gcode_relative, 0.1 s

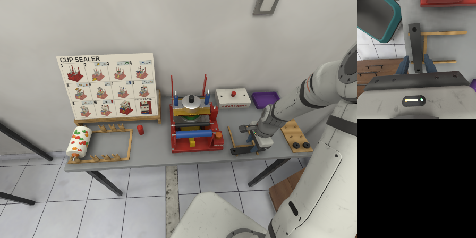R 460 131 64, 0 1 -100, 73 69 1, 40. Base. Head 36 53. Camera -18 193 736, 48 35 -80, 59 -81 0

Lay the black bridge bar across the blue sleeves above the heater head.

G91 G1 X0.3 Y0.4 Z-12.2
